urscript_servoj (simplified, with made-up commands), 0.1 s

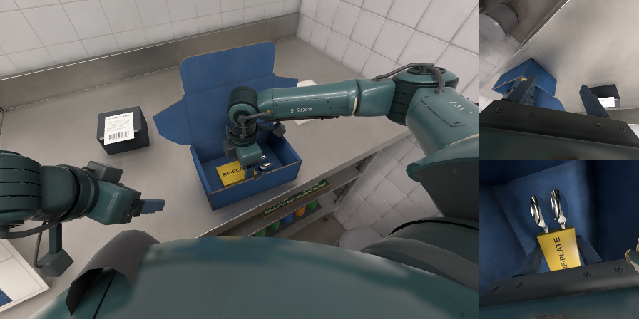R joints 69 46 -89 106 -108 82 -27, 424 -186 21, 0 -1 -100, -100 3 0, 64. L joints 98 43 -107 137 -119 59 57, 362 58 146, 35 -36 -87, 72 69 0, 84. Torso joints 486. Base. Head -24 51. Camera 98 -31 508, 57 -26 -78, -41 -91 0
right: servoj([1.2091, 0.7942, -1.5449, 1.8478, -1.8842, 1.4238, -0.4649])
right: rq_move(107)
left: servoj([1.7170, 0.7465, -1.8681, 2.3868, -2.0828, 1.0343, 0.9906])
left: rq_move(59)
set_torso([0.486])
set_base([0.000, 0.000, 0.0000])
set_head([-0.4217, 0.8933])

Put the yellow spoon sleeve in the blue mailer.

right: servoj([1.2041, 0.7955, -1.5494, 1.8482, -1.8911, 1.4177, -0.4634])
right: rq_move(70)
left: servoj([1.7186, 0.7473, -1.8670, 2.3885, -2.0813, 1.0352, 0.9908])
set_base([0.000, 0.000, -0.0004])
